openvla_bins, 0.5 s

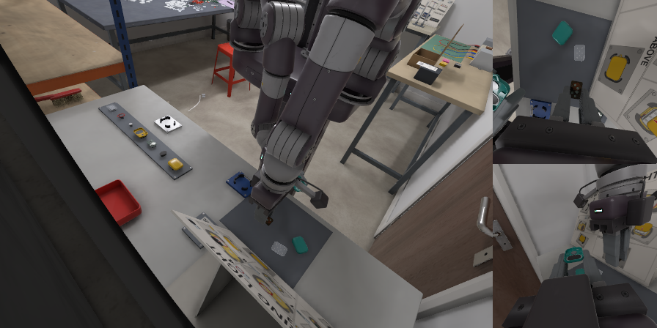R 120 51 583, 30 72 -62, -94 13 -31, 32. L 42 115 554, -14 67 73, -64 50 -58, 20. Base. Camera 1414, 14 -68 -72

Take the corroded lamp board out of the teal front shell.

128 128 128 128 128 128 0 115 167 163 135 92 89 47 128 128 128
